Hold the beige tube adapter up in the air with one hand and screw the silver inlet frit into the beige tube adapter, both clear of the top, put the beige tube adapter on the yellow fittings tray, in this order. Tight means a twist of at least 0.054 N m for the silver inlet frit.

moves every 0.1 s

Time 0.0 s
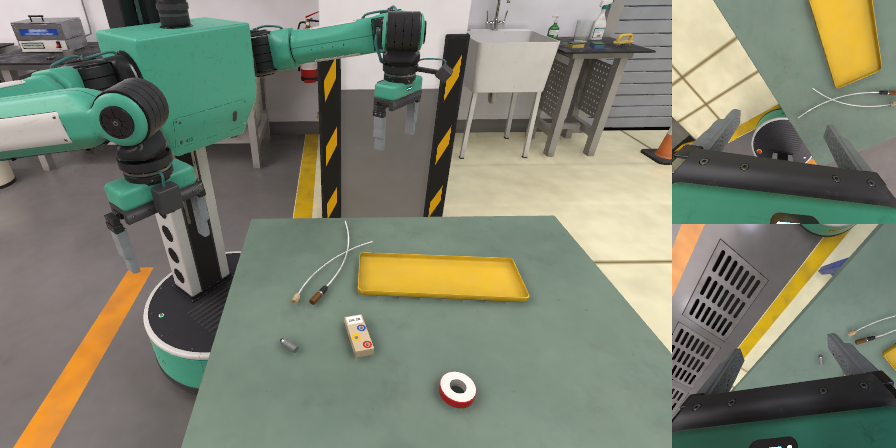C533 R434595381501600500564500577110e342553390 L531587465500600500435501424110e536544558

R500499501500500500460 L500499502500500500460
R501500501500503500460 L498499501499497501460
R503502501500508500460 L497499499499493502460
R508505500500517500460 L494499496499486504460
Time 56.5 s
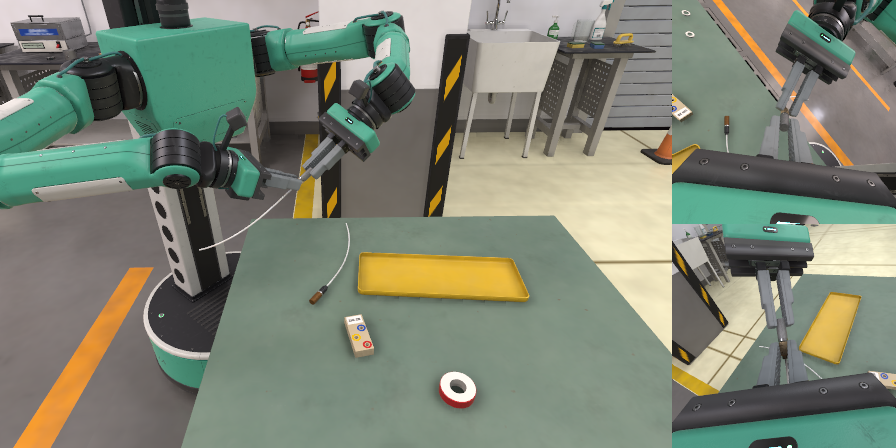C533 R480588423579542545550500413010e344570390 L485586426430559460436473572012e530544541

L500499501494505497500
L500499501479517488496
L500499502467527481500
L500499502464530479500
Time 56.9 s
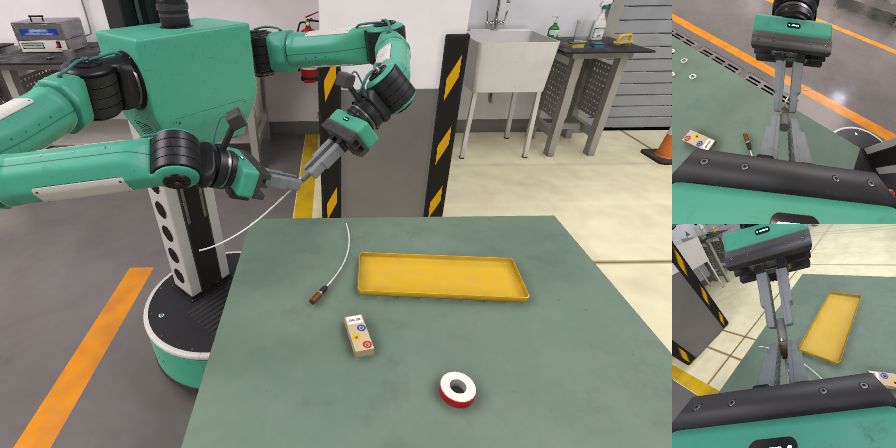C533 R480588423579542545550500413010e344570390 L485586426430559460460514591012e531549541

L500499502464531479500
L499499502463531478500
L499499502463531478500
L500499502464531479500
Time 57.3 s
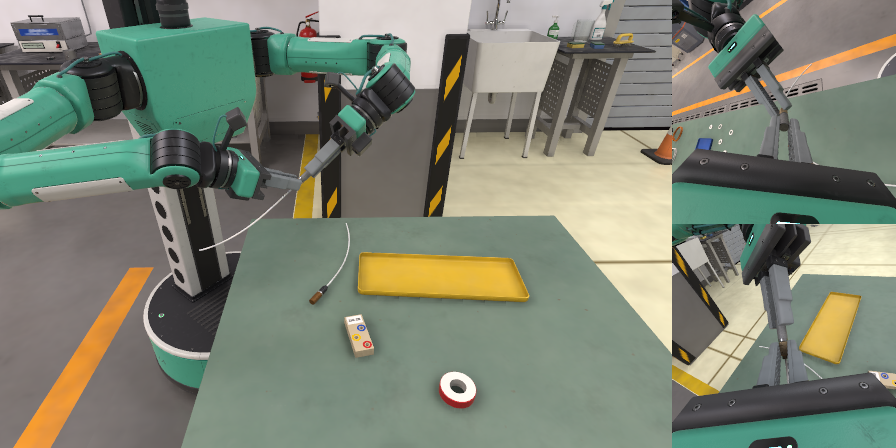C533 R480588423579542545550500413010e344570390 L485586426430559460508562578012e532558541

L500499502464532479500e499518496
L500500502463531478500
L499500502463531478500
L500499502464531478500
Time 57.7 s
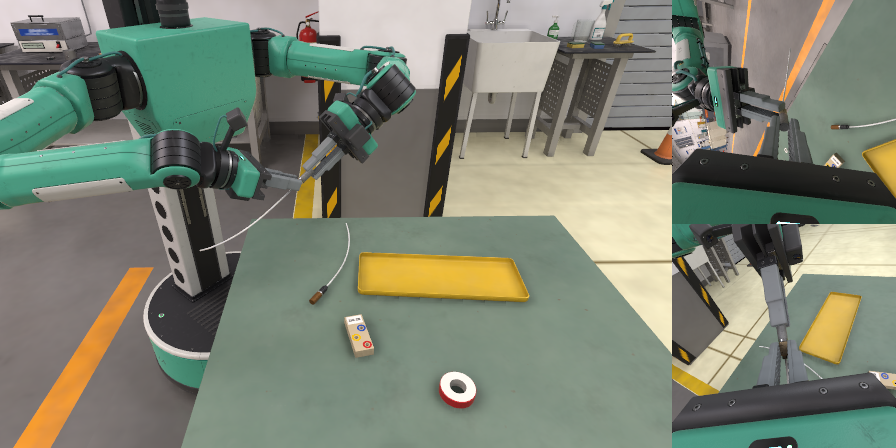C533 R480588423579542545550500413010e344570390 L485586426430559460561579509012e531565540

L500499502464531478500
L500500502463531478500
L500500502463531478500
L500499502464531478500
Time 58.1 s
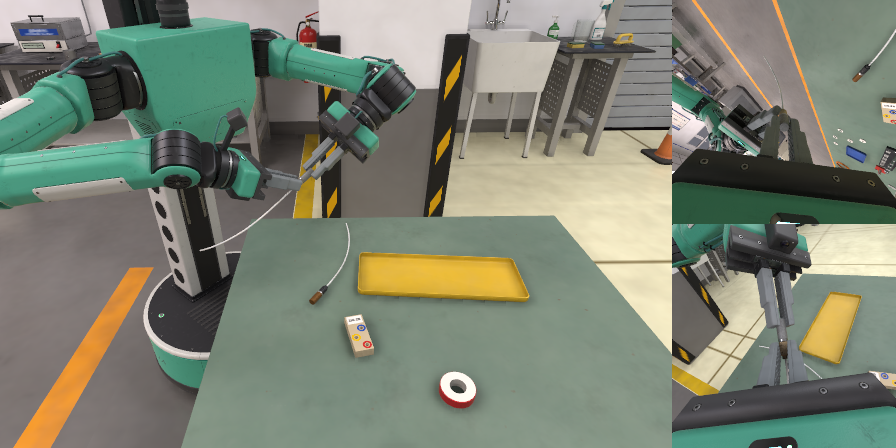C533 R480588423578542545550500413010e344570390 L485586426430559460570548447012e530573539

L500499502464531478500e496511495
L500499502463531479500
L500500502463531479500
L500499502463531478500
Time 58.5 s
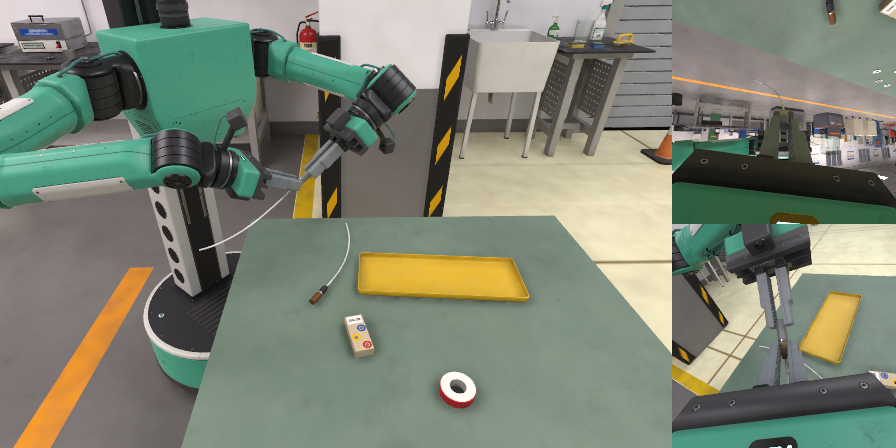C533 R480588423579543545550500413010e344570390 L485587426430559460534478408012e529578538

L500499502464531478500
L499499502464531478500
L499500502463531479500
L500500502464531479500
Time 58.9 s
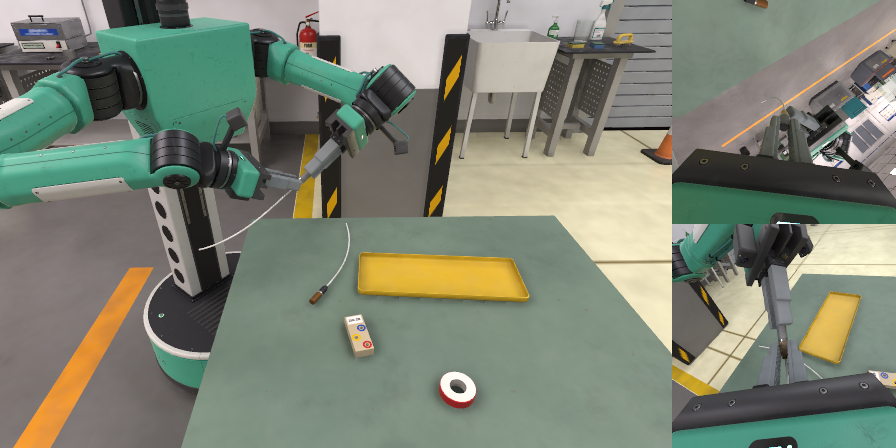C533 R480588423579542545550500413010e344570390 L485586425430558459485432428012e527583536

L500499502464531478500e496505495
L499499502463532477500
L499499502469527481500
L500499502484514490500
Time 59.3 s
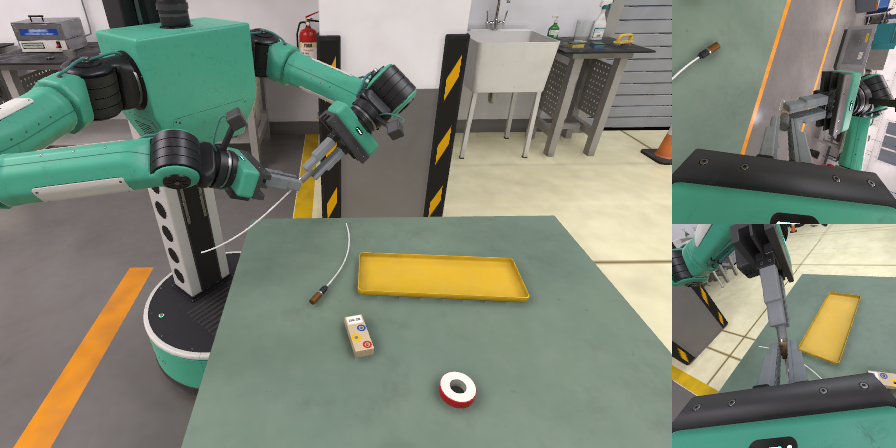C533 R480588423579542545549500413010e344570390 L485586426429558460440421490012e525586535

L500500502
hold
L500500502500500499500
L500499501496503497500
L500499501487511492500
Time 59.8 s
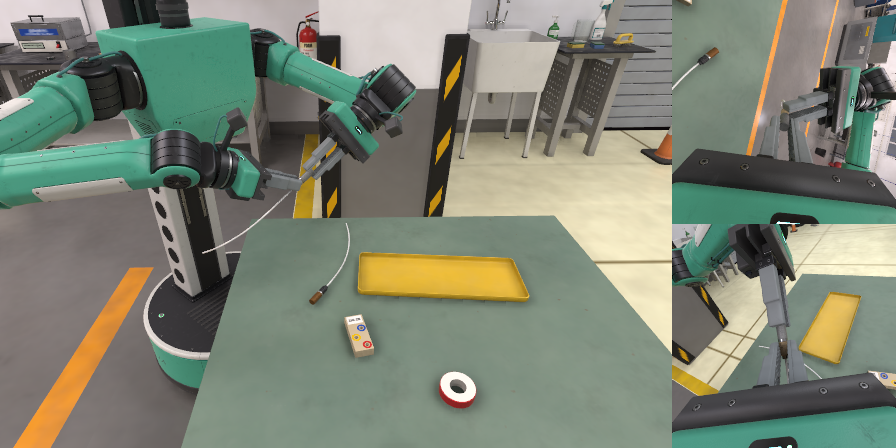C533 R480588423579542545550500413010e344570390 L485586426429559460438422495012e525587535

L500500502483514489500
L500500502490509493500
L500499502497503498500
hold
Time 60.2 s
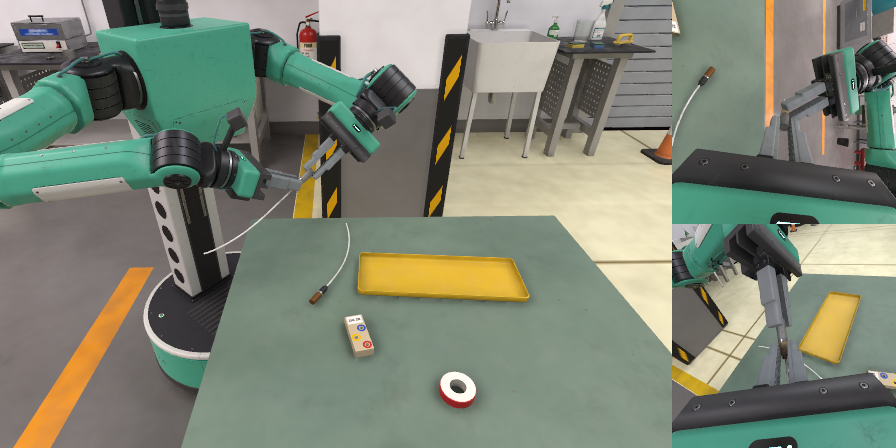C533 R480588423579543545550500413010e344570390 L485587426429559461432429516012e524588534

hold
hold
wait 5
L500499501500500500510
hold
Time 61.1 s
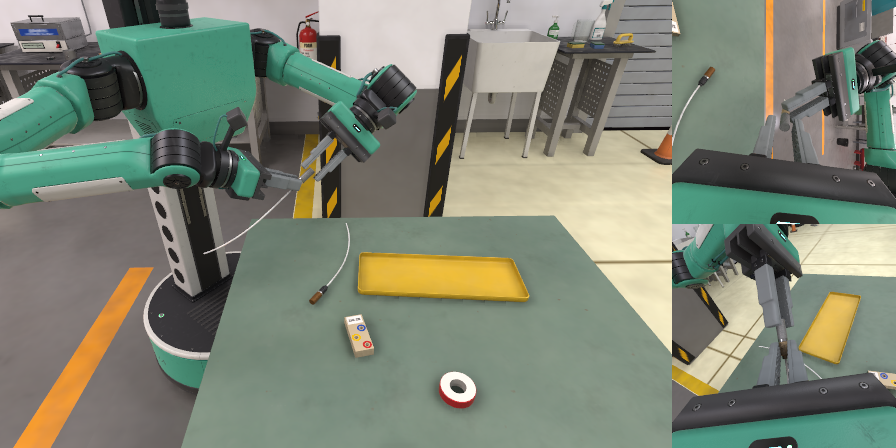C533 R480588423579542545550500413010e344570390 L485587426429559461432428516022e524588534

hold
hold
L499499502505495502500
L499499502517485510500
L500499502527477516500
